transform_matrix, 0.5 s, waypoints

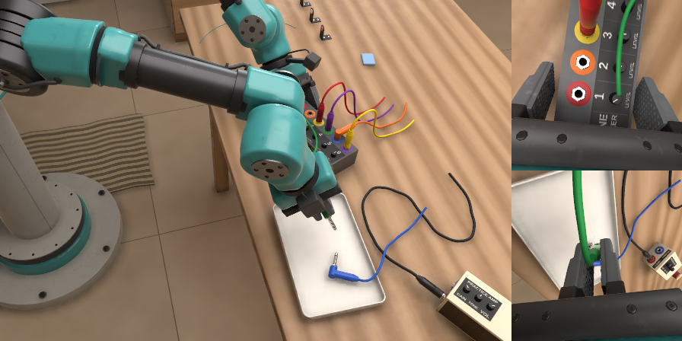R 930 -193 98, 42 20 -88, 78 42 47, 12. L 837 62 35, 53 -43 -73, -64 -77 0, 86. Camera 928 -645 749, -14 60 -79, 96 27 3
right matrix: -0.462 0.780 0.423 0.930 0.887 0.416 0.202 -0.193 -0.018 0.469 -0.883 0.098; gripper: 0.012
left matrix: 0.562 -0.636 0.529 0.837 -0.466 -0.772 -0.433 0.062 0.683 -0.003 -0.730 0.035; gripper: 0.086

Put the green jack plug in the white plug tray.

right matrix: -0.576 0.583 0.573 0.956 0.771 0.621 0.143 -0.272 -0.272 0.525 -0.807 0.058; gripper: 0.000
left matrix: 0.562 -0.638 0.526 0.849 -0.468 -0.770 -0.433 0.052 0.681 -0.003 -0.732 0.034; gripper: 0.055
